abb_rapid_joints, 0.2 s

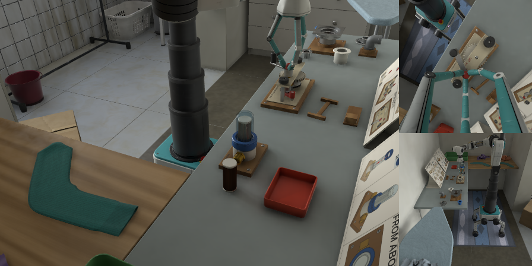R joints 62 48 -69 110 -108 95 -128, 436 -148 929, 0 0 -100, 99 11 0, 12, tips 0 -11 198, 10 7 199, -12 7 198. Torso joints 433. Base. Camera 694 -1132 1377, -41 72 -56, 88 47 -5
MoveAbsJ [62.1,47.6,-69.4,110.0,-108.0,95.3,-128.4], vmax, fine, tool0;
g_MoveTo 11.7;
Set_thumb [0.0,-10.7,198.1];
Set_index [10.2,7.0,198.6];
Set_middle [-11.8,6.9,198.3];
Set_torso [433.1];
Set_base [0.0,0.0,0.0];

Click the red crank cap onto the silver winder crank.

MoveAbsJ [62.4,47.5,-69.3,110.0,-107.7,95.5,-128.3], vmax, fine, tool0;
g_MoveTo 11.8;
Set_thumb [0.0,-11.9,198.2];
Set_index [11.2,7.5,198.6];
Set_middle [-12.8,7.4,198.4];
Set_base [0.0,-0.1,0.0];
